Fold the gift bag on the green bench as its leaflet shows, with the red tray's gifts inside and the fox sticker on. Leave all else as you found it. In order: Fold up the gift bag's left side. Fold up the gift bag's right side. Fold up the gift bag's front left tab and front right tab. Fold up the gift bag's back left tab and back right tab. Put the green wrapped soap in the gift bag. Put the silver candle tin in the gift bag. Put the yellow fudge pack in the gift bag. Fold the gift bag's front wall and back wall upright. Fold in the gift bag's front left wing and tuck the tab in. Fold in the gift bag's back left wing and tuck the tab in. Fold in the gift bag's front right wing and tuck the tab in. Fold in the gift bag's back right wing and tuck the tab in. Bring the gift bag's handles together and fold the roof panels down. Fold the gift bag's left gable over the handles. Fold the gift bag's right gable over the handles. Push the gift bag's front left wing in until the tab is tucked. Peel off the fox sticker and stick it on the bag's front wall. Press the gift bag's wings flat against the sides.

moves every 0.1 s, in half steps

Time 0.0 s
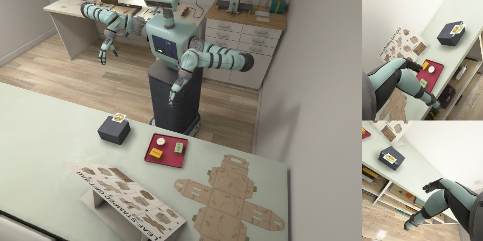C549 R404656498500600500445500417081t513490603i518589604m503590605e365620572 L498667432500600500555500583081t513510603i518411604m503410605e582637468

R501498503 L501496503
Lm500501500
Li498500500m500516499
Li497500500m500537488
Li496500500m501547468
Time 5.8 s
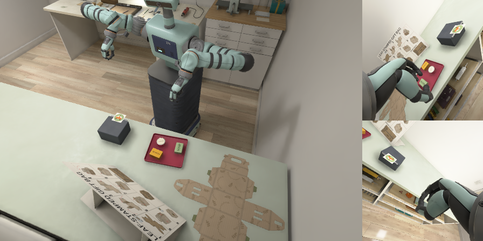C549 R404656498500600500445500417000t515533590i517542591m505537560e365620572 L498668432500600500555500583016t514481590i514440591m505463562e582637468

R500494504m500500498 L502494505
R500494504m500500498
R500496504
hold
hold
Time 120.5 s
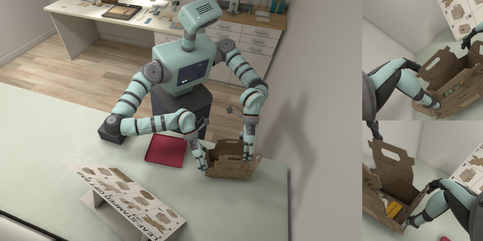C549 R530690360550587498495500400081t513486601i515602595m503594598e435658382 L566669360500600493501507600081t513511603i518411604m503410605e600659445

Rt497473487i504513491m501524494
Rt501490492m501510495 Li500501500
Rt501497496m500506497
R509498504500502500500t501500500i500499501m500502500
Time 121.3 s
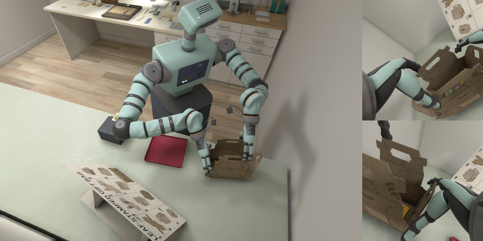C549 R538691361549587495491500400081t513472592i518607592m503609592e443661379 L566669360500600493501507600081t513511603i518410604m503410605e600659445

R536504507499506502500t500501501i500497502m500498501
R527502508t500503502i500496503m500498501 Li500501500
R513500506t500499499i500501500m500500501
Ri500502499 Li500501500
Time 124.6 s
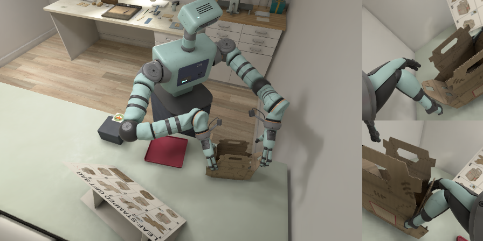C549 R542692362548588495489501401081t514490603i518585604m503585605e450663378 L585675358486599497507504600081t513518599i518404600m503403601e606661449

Rt496501499i500490502m500495501 L533578456508494530500
Rt497508501i500486502m500494501 L491564467504490520500
Rt497510502i500486502 L458542486501492507500
L444522499
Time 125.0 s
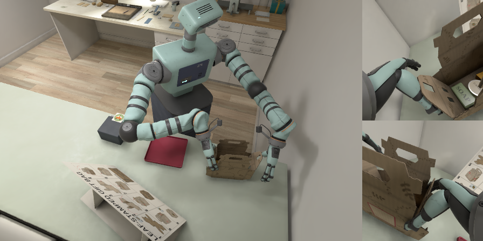C549 R542692362548588494488500401081t513488602i518583605m503583606e450663378 L585689350471596501502500600081t513518599i518404600m503403601e599664445

R500498504500500500500 L445508506
L460500506499500502500
Rm500494500 L478496505
L486498502t503500500
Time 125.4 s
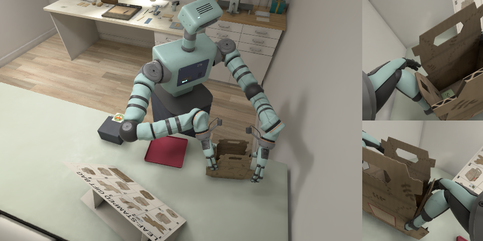C549 R542692362548588495488500401081t512489602i518583605m503584606e450663378 L577691351471596500502500600081t508518599i518404600m503403601e597667445

L490498502t506500500
L498494504t508500501
L507492508t510500501
Rt499508502 L516486518t510500501
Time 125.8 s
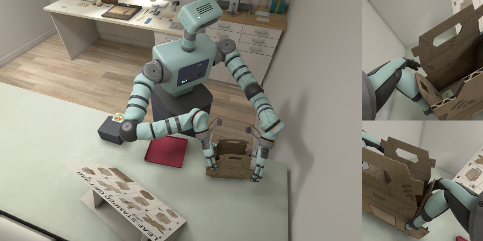C549 R542692362548588495488501401081t512489602i518583605m504584606e450663378 L577690351471596500502500600081t509518599i518404600m503403601e597667446

L521484531t509500500
L517492540t507500500
L512504542
L503520528t499501500
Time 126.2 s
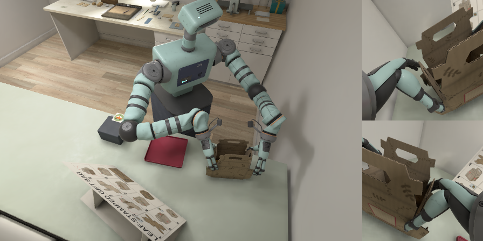C549 R542692362548588495489501401081t512488602i518583605m504584606e450663378 L580690359471596500501501600081t518517600i518404600m503403601e604672451

L498530510t495501500
Rt499508501m500493501 L498520504
L501506503t496500500
hold
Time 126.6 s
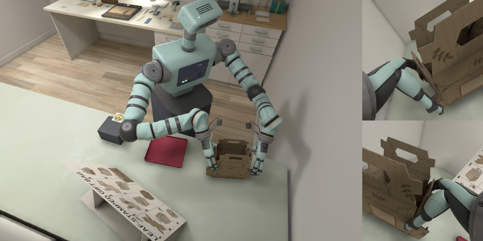C549 R542692362548588495489501401081t512489602i518583605m504584606e450663378 L580694360471596500501500600081t514518600i518404600m503403601e604675453

hold
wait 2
L499496502
L497496501
hold
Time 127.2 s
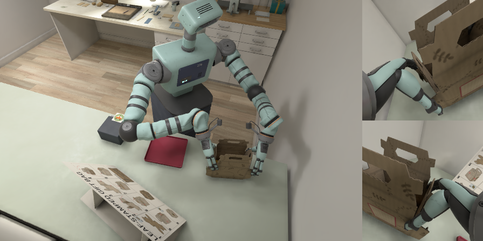C549 R542692362548588495489500401081t513489602i518583605m504584606e450663378 L580694359470596500501500600081t513518600i518404600m503403601e604675452

hold
hold
L508498497
L513498490501502498500
L508496486
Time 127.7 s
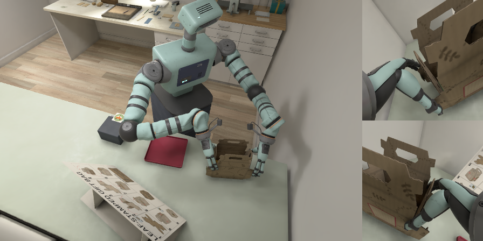C549 R542692362548588495489500401081t513489602i518583605m504584606e450663378 L581694358471596501502500600081t513518600i518404600m503403601e603673451

L501496483
L497498483
L492496483
L489496486t501498500
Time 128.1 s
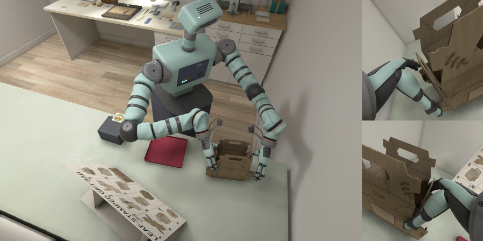C549 R542692362548588494488500401081t515489602i517584605m503584606e450663378 L581694354471596501502500600081t511519599i518404600m503403601e600670448

L485496489
L484496493t505497501
L481498494
Rt495508501 L477498496t508498501
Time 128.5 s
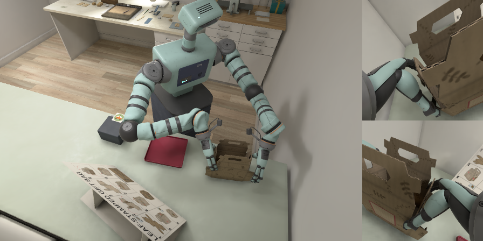C549 R542692362548588494487500401081t515489602i517584605m503584606e450663378 L578694352471596501503500600081t508518599i518404600m503403601e598668446

L478496501t509498501
L483496503t510498501
L490496502
Lt512498502
Lt513498502
